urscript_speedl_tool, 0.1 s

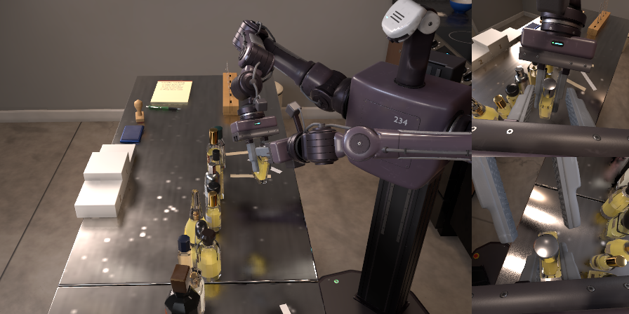R 65 679 1011, 18 81 -56, -92 -5 -38, 22. L 82 617 993, -46 49 74, 86 5 51, 44. Camera 855, 0 54 84, 100 0 0

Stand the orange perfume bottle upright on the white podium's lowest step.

speedl(in_tool([-0.022, 0.076, -0.133, -0.15, -0.05, 0.18]), a=5) # right
rq_move(255) # right
speedl(in_tool([-0.005, 0.037, -0.145, 0.00, 0.00, 0.00]), a=5) # left
rq_move(154) # left
